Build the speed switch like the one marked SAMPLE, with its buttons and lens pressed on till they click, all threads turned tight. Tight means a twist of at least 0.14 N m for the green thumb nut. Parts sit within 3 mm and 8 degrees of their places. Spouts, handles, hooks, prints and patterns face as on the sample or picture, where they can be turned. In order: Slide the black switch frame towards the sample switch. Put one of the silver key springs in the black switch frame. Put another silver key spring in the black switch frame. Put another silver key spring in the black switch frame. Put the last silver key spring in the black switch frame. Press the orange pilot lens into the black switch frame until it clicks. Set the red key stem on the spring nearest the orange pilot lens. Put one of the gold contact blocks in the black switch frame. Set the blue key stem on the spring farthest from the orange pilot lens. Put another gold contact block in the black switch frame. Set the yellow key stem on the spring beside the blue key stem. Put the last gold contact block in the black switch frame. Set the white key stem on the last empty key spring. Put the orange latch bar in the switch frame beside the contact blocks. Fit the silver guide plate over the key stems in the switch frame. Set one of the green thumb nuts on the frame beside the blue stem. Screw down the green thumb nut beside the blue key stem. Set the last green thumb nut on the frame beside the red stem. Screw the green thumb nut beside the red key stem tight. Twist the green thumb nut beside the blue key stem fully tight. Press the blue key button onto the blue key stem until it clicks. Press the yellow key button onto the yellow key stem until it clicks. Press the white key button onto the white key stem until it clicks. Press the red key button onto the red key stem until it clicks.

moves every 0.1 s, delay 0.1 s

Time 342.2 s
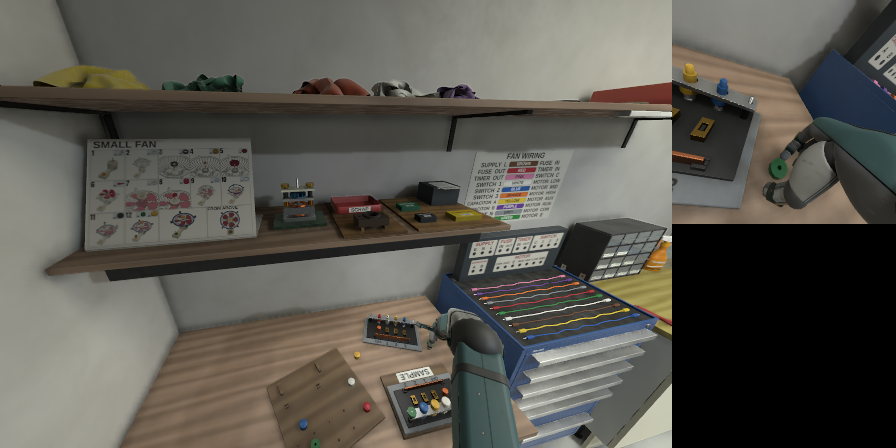C523 R602711425485599502554507584024t515520624i515574625m507544574e572601335

R499499502500488492500
R499500501500492494500
R499500500500495496500
R499500500500497498500
hold
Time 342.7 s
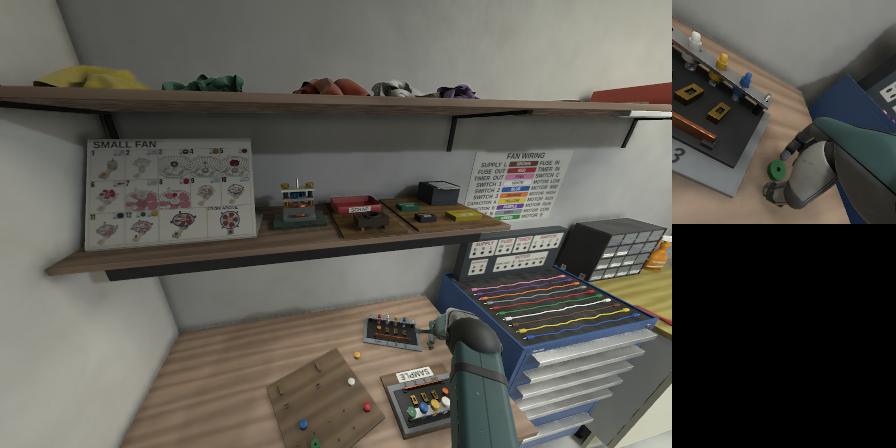C523 R602710425499600500538501593024t515520624i515574625m507544574e571600335

hold
hold
R500500500500499500500
hold
R500500500500500500500
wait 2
Rt500503500i500497500
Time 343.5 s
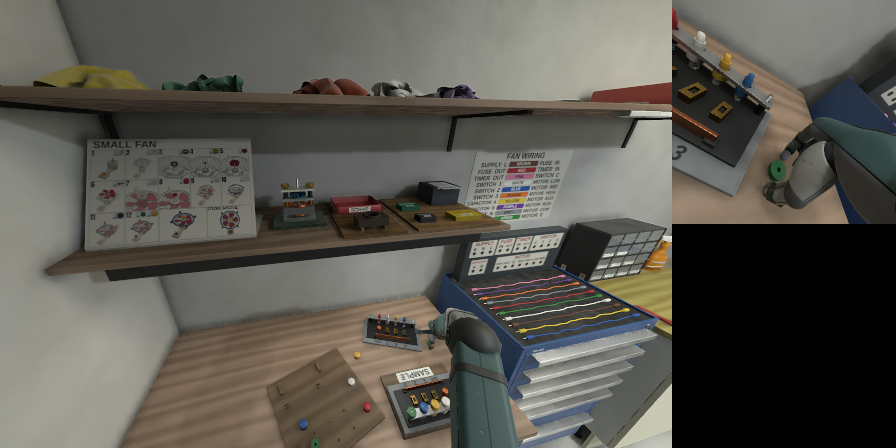C523 R602710425500600500537500593024t515520624i515574625m507544574e571600335

hold
R499500500i500497500
Rt500502500
Rt500501500
Rt500503500i501497500
Rt499500500i500499500
Rt500504500i501497500
Ri500498500
hold
